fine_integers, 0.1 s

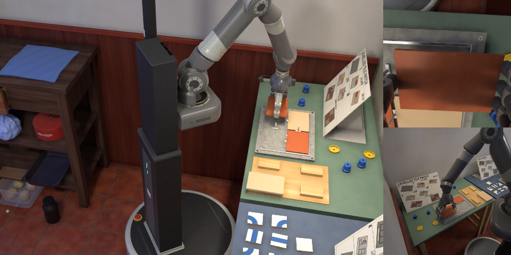R 512 13 78, 2 2 -100, 58 81 3, 142, tips 0 -83 177, 30 83 179, 0 83 179, -30 82 179. Base. Camera -595 -1475 1390, 31 71 -63, 92 -40 1
51161,1348,7785,9541,29782,386,14199,0,-8271,17736,3034,8265,17904,0,8258,17906,-3034,8248,17905,0,0,0

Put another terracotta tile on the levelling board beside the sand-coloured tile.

51168,1351,7375,9560,29772,391,12702,0,-5391,18147,3034,6806,18215,0,6802,18223,-3034,6690,18219,20,0,-2
